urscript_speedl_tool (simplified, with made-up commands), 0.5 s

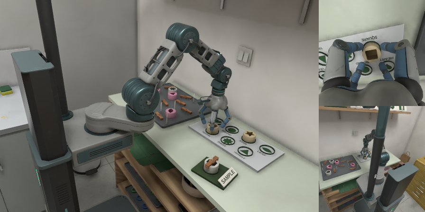R 286 651 1067, 0 100 0, 33 0 94, 69, tips 0 -44 157, 44 0 157, 0 44 157, -44 0 157. Base. Camera 713, 1 47 88, 100 -3 0

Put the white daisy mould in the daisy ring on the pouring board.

speedl(in_tool([0.099, 0.118, -0.099, 0.00, -0.01, 0.17]), a=5)
rq_move(142)
set_thumb([0.000, -0.001, 0.002])
set_index([0.000, 0.000, 0.000])
set_middle([0.000, 0.000, 0.000])
set_ring([0.000, 0.000, 0.000])
set_base([0.000, 0.000, 0.000])
